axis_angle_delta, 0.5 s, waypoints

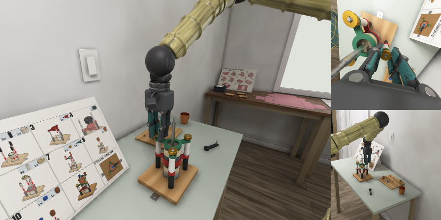R 790 -213 169, 0 1 -100, 86 -51 0, 24. Base. Camera 769 244 423, 0 -94 -35, -100 -1 3

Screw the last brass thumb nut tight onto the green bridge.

position: 0.0 0.2 0.0; rotation: 0.00 0.01 -1.00 59.8; gripper: 2.0
base: 0.0 0.0 0.0
